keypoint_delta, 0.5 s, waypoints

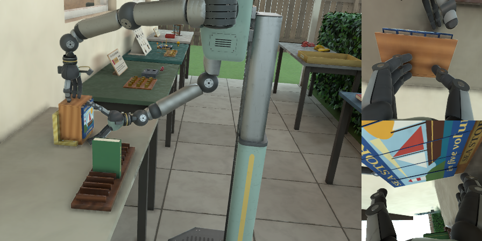R -360 578 1459, -90 -1 -43, 6 99 -13, 126, tips 0 -85 140, 23 84 141, 0 84 141, -23 83 141. L -451 482 1517, 0 100 1, -7 1 -100, 42, tips 0 31 145, 23 -29 147, 0 -29 147, -23 -29 146. Base. Camera 682, 2 35 94, 100 -6 0

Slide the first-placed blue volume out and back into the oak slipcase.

R483501501499500501500499501t500505503i500494504m500495503r500493504 L500507499502501499503499508t500500501i500500501m500500500r500500500 B500500500
